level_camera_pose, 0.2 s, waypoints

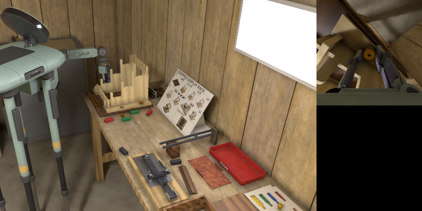R -346 991 2102, 10 99 -10, 33 6 94, 35. Base. Camera 1051, 2 48 88, 100 -4 0
R413748776510599490533506594035 B500500500

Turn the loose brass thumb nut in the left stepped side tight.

R413748776510599490520507598025
